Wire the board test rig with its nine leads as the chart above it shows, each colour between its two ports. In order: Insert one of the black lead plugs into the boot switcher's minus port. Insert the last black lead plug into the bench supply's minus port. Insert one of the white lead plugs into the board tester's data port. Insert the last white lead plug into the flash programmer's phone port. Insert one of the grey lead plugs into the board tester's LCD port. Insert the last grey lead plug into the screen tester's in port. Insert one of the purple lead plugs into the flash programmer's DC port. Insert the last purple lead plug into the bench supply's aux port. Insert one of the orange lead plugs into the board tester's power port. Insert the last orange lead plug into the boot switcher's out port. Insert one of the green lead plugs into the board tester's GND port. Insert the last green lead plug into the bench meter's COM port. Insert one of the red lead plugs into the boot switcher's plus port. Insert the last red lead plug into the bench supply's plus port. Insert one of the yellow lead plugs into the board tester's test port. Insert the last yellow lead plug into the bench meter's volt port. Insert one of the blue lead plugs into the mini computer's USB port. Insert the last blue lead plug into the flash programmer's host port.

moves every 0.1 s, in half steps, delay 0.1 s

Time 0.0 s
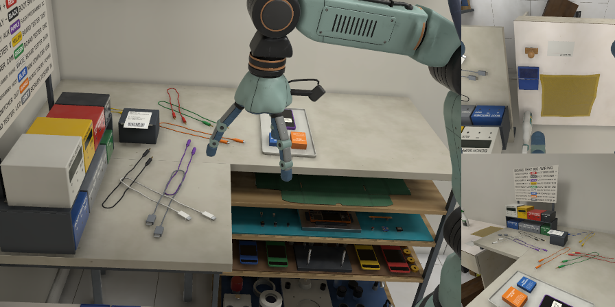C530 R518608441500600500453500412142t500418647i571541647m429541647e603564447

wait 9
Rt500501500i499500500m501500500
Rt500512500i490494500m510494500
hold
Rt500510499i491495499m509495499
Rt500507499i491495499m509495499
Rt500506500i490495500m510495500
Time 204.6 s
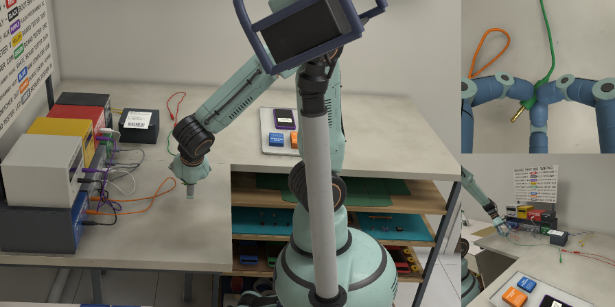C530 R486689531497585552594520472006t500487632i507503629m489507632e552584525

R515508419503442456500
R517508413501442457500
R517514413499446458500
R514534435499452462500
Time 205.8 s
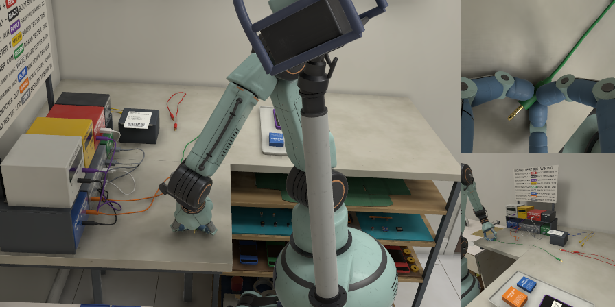C530 R491702507505584554589472535006t500487632i506503629m489506632e534588514

Rt500502499m502498499
Rt500499500i501501500m499501500
Rt500496500i503502500m497502500
Rt500494500i505503500m495503500
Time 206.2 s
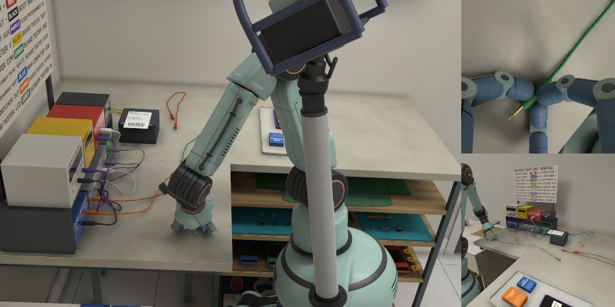C530 R491702507505584554590472535008t500486631i507504629m488507632e534588514

Rt500488502i511506502m490505500
Rt500487502i510506503m489505500
Rt500488502i508505503m490505501
Rt500491502i505503502m492503501
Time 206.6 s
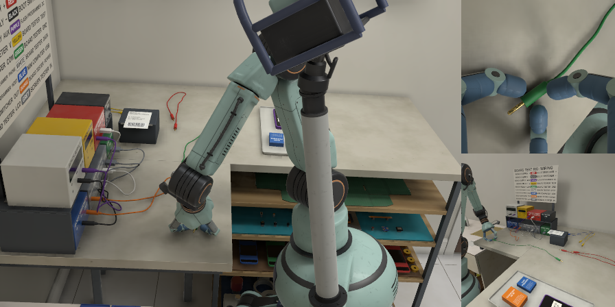C530 R491702507504584554590473535029t500477631i517510631m479512631e534588515

hold
Rt500494503m496501502
Ri501500501
Rt500501501i499499500m499500501
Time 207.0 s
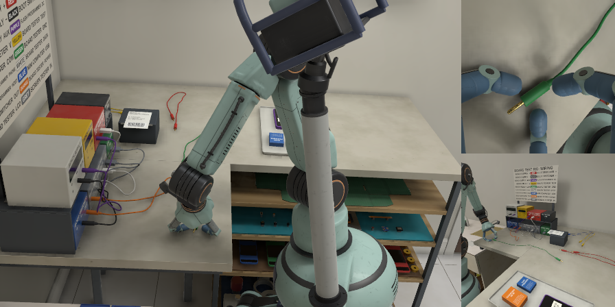C530 R491702507504584554590473535034t500474631i520512632m477514631e535588515

Rt500506499i494496497m505497498
Rt500510497i488493493m511493495
R501496502t500511495i487493491m513492492
R503484501t500497502i506503503m498501503
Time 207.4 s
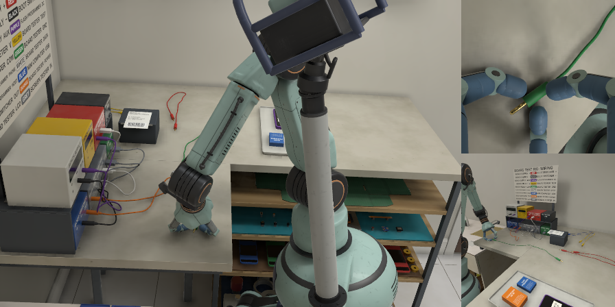C530 R490701507504584554590473535014t500484629i510506626m486508627e535588515

R500470500i510506506
R500466500
R500478500
R500492500
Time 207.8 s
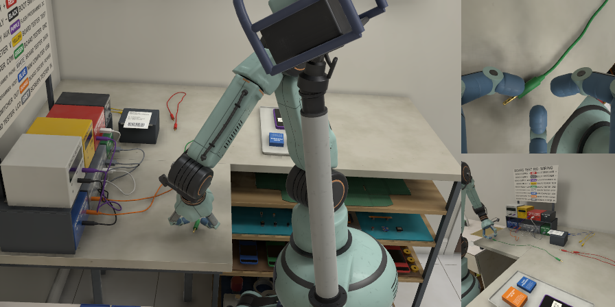C530 R491696507505584554590473535030t500477632i520511632m480512632e538587517

hold
hold
R500482500501504502500t500504500i497498500m504498500
R498466501497510504500t500506498i494496497m507496497
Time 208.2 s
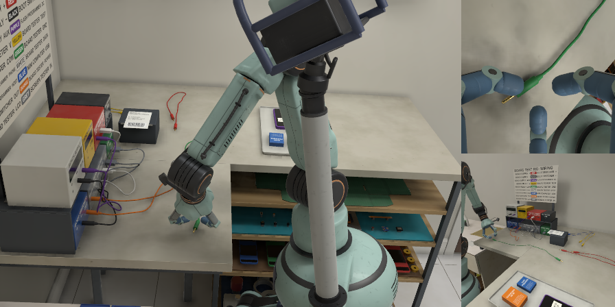C530 R491694507505584554590473534030t500477632i520511632m480512633e539586517

R499468503490530507500t500503500i497498500m503498500
R499480503484550513500t500506497i492496495m508495495
R497484504482562513500t500498501i501501501m499500501
R498486505482566513500t500499502i502501502
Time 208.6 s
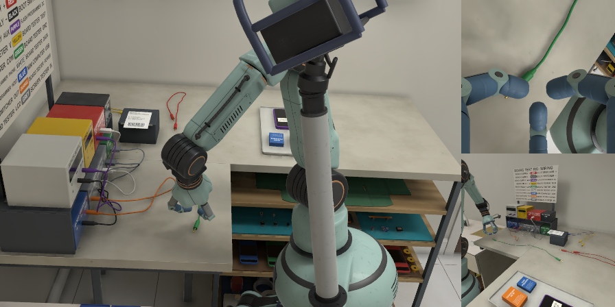C530 R491689507514590542598483504016t500483631i513508630m487508630e543585521

R498488505484570513500t500498502m496502503
R499490507485570510500
R498490510486570507500
R499492512487572504500
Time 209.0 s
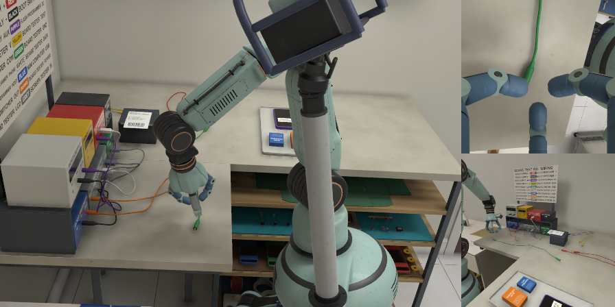C530 R491686508523595520588488454022t500481633i517509633m483509633e547584524

R501496511488570504500
R499498512489570501500
R500500513490570498500
R500502513491572496500
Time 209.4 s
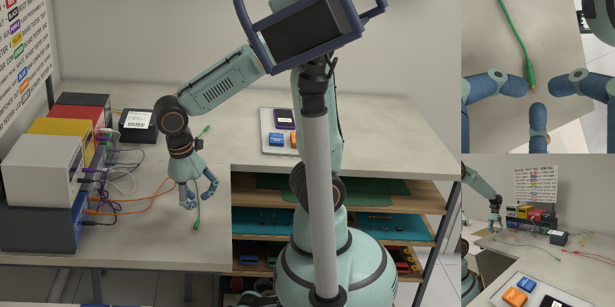C530 R491686510527596498552483416022t500481633i517509633m483509633e549584524

R502504513490570494500
R502504513489570492500
R502504513491570491500
R500504513490570489500
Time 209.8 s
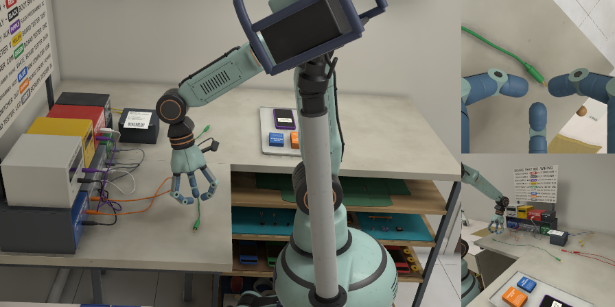C530 R491687512525594476500475403022t500481633i517509633m483509633e550584524

R500504513489570487500
R502506513491568487500
R502506513490568485500
R502506513488568486500
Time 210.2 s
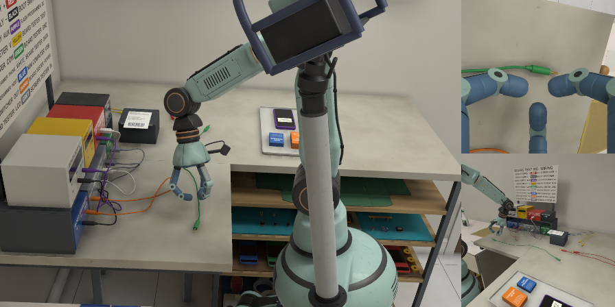C530 R491688514516589457448471420022t500481633i517509633m483509633e551584523

R502506513489558487500
R504504512492548488500
R502504508493532490500
R502502504495520494500
